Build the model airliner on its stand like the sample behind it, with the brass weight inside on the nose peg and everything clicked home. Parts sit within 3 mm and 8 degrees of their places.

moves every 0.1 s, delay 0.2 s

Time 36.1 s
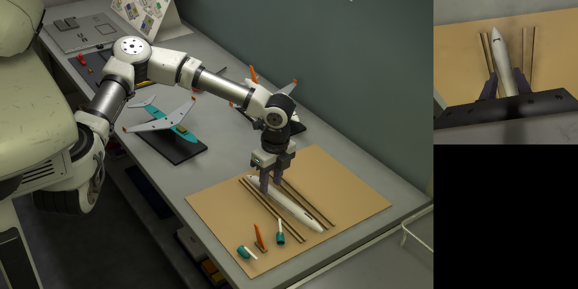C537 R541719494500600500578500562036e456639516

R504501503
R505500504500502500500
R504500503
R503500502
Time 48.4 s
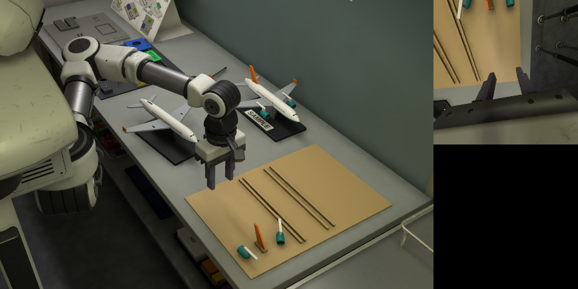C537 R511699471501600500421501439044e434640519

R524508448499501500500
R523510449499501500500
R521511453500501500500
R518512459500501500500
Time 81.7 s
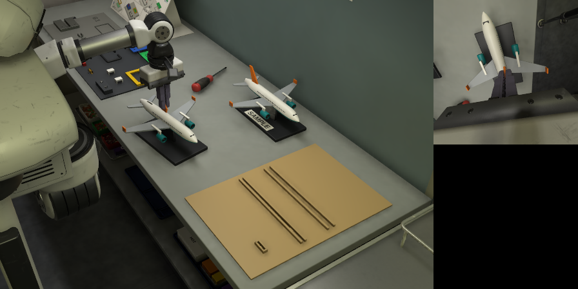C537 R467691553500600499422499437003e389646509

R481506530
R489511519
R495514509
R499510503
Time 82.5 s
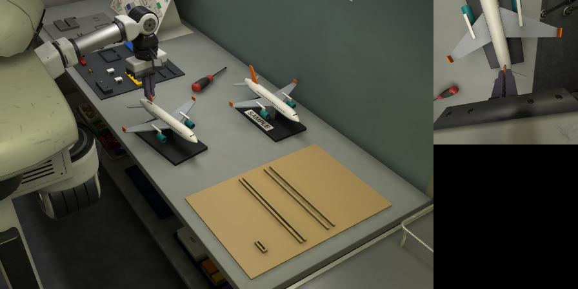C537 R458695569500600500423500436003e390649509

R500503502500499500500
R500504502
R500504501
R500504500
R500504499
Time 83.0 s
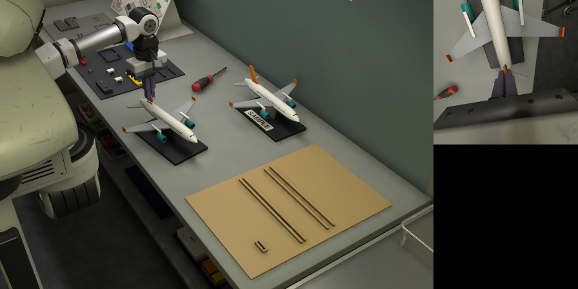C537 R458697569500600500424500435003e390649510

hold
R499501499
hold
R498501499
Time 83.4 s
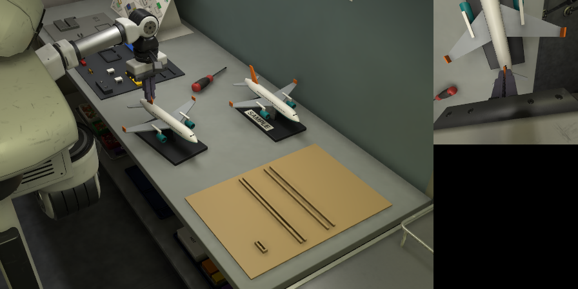C537 R457698569500600500424500435003e390650510

R498502498
hold
R500501498
R502502499
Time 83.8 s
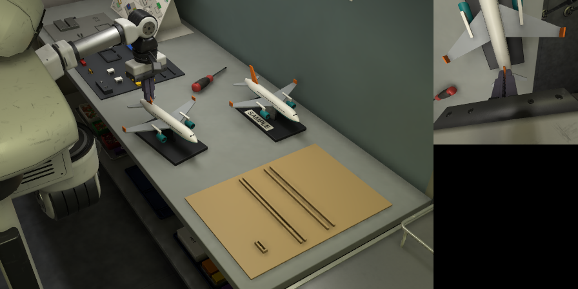C537 R457698569501600500424501435003e389650509

R503502498
R503502498
R502504499
R500504500
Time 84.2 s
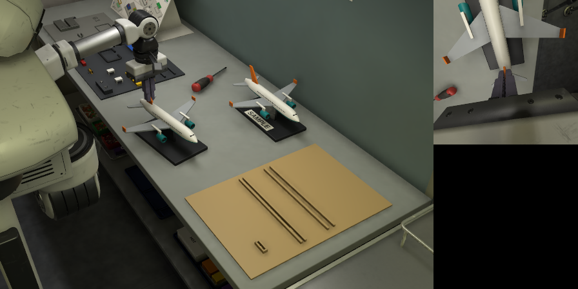C537 R457698568500600500424500435003e389650509

R500504501
R500503501
hold
hold
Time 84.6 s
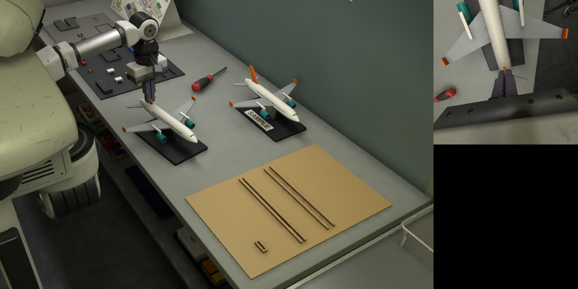C537 R458700569500600500424500435003e390651509

R500503500
R500505500
R500507500
R500510500
R500511500
R500512500
R500513500
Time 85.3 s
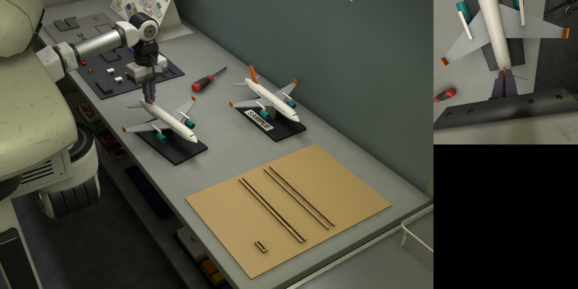C537 R457700569500600500424501435003e389651509

R500514500
R500511500
R500509500
R500506500
R500503500
R500501500
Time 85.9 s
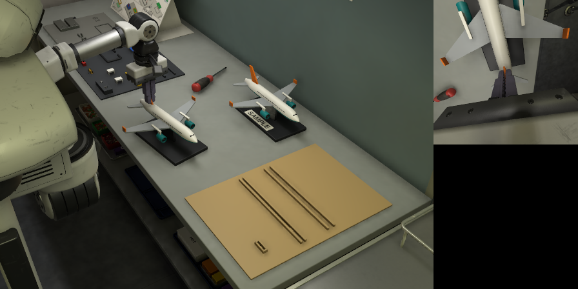C537 R457700569500600500424500435003e389651509

R500500500
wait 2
R500500500500500500540
R500500500500500500540
R500500500499500500540
R500500500499500500540
R500500500500500500540
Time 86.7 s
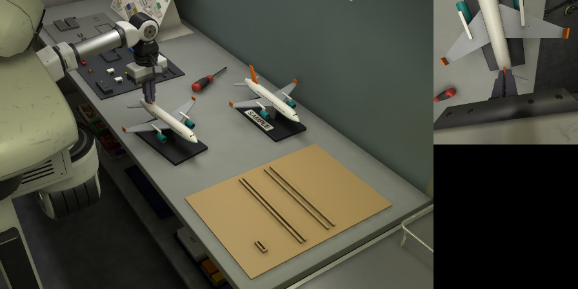C537 R457700569500600500424500435003e389651509

R500500500500500500533
hold
hold
hold
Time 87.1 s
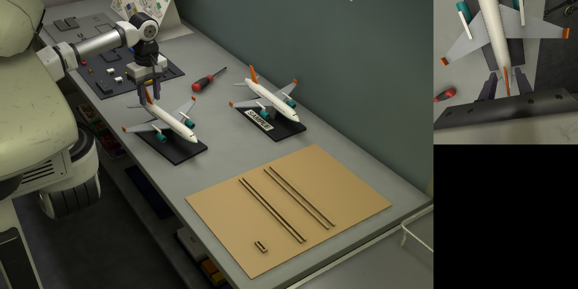C537 R457700569500600500424500435043e389651509

hold
hold
hold
R500494500
R500482500
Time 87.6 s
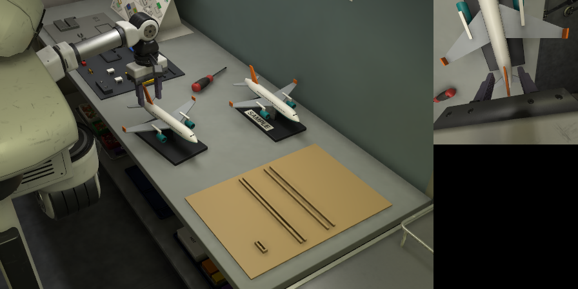C537 R457700569500600500424500435050e389651509

R500468500
R499457499
R493454496
R484458491e491468487
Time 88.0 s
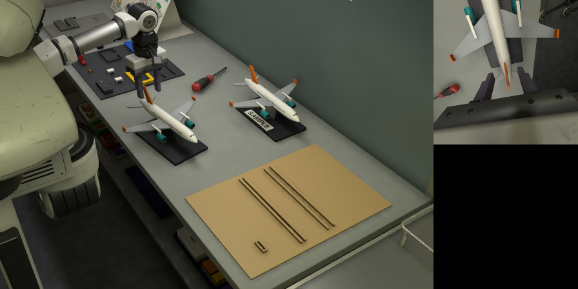C537 R457689568500600500424500435050e390645509

R479468488e486472484
R480478488e486482486
R487487492e490493491
hold
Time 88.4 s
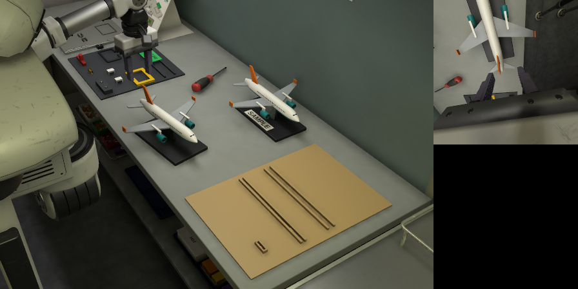C537 R450675564500600500424500435050e386635504

hold
hold
hold
hold
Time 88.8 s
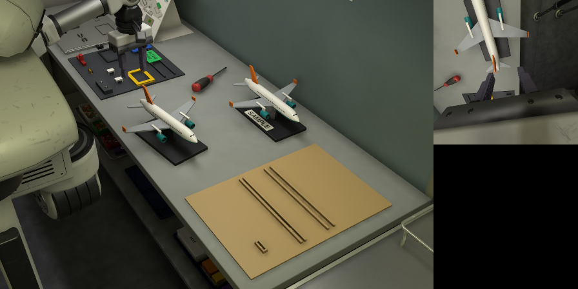C537 R449673564500600500424500435050e385634503

hold
hold
hold
hold
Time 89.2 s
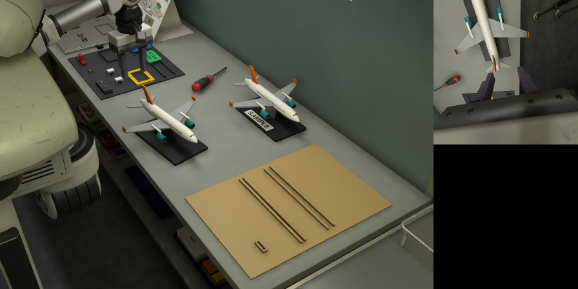C537 R449674564500600500424500435050e385634503

hold
hold
hold
hold
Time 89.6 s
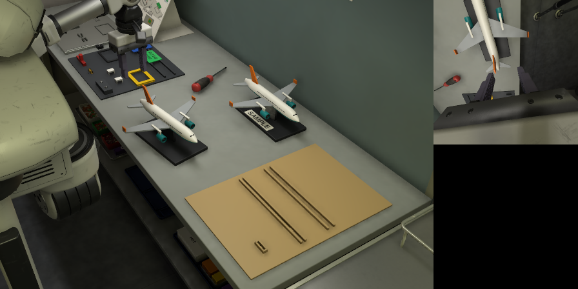C537 R449674564500600500424500435050e385634503

done
